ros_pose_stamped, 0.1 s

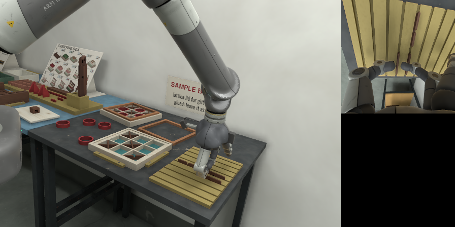R 658 -62 38, 8 6 -100, 84 53 10, 12, tips 0 -19 158, 30 125 157, 0 16 160, -30 124 157. Camera 175 -613 447, 49 81 -31, 87 -48 11
pose: {position: {x: 0.6583, y: -0.0619, z: 0.0378}, orientation: {x: 0.481, y: 0.876, z: 0.045, w: 0.019}}
gripper: {position: 0.0118}
thumb: {thumb_x: 0.0000, thumb_y: -0.0189, thumb_z: 0.1577}
index: {index_x: 0.0303, index_y: 0.1247, index_z: 0.1567}
middle: {middle_x: 0.0000, middle_y: 0.0162, middle_z: 0.1598}
ring: {ring_x: -0.0303, ring_y: 0.1245, ring_z: 0.1571}

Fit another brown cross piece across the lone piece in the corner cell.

pose: {position: {x: 0.6672, y: -0.0718, z: 0.0296}, orientation: {x: 0.499, y: 0.865, z: 0.048, w: 0.025}}
gripper: {position: 0.0120}
thumb: {thumb_x: 0.0000, thumb_y: -0.0190, thumb_z: 0.1578}
index: {index_x: 0.0303, index_y: 0.1248, index_z: 0.1566}
middle: {middle_x: 0.0000, middle_y: 0.0163, middle_z: 0.1597}
ring: {ring_x: -0.0303, ring_y: 0.1244, ring_z: 0.1572}
